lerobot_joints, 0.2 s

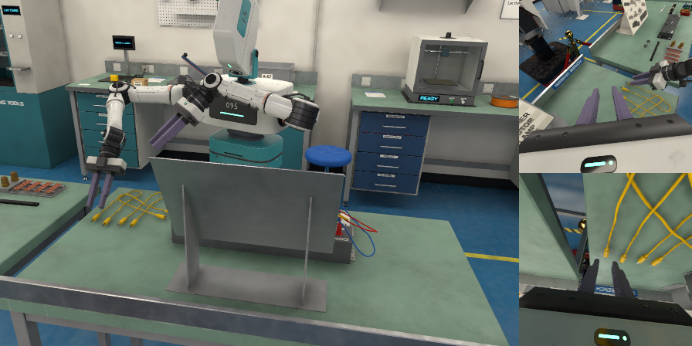R joints 90 73 -108 114 -126 35 -139, 553 -295 52, 65 23 -72, -33 94 0, 30. L joints 104 23 -80 115 -115 73 63, 490 -65 294, 62 -44 -65, -57 -82 1, 30. Torso joints 361. Base. Camera 1427 778 725, -82 -42 -39, -47 88 3
{"right_j1.pos": 89.9, "right_j2.pos": 72.7, "right_j3.pos": -108.5, "right_j4.pos": 113.8, "right_j5.pos": -125.7, "right_j6.pos": 35.0, "right_j7.pos": -139.2, "right_grip.pos": 24, "left_j1.pos": 104.4, "left_j2.pos": 23.2, "left_j3.pos": -80.0, "left_j4.pos": 115.0, "left_j5.pos": -114.6, "left_j6.pos": 72.8, "left_j7.pos": 63.2, "left_grip.pos": 24, "t1.pos": 361.3, "forward.pos": 0.0, "left.pos": 0.0, "turn_left.pos": 0.0}

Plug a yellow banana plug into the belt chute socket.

{"right_j1.pos": 86.9, "right_j2.pos": 71.6, "right_j3.pos": -108.7, "right_j4.pos": 112.2, "right_j5.pos": -128.7, "right_j6.pos": 33.0, "right_j7.pos": -137.1, "right_grip.pos": 23, "left_j1.pos": 104.4, "left_j2.pos": 23.2, "left_j3.pos": -80.0, "left_j4.pos": 115.0, "left_j5.pos": -114.6, "left_j6.pos": 72.8, "left_j7.pos": 63.3, "left_grip.pos": 24, "t1.pos": 361.3, "forward.pos": -0.1, "left.pos": 0.0, "turn_left.pos": 0.0}
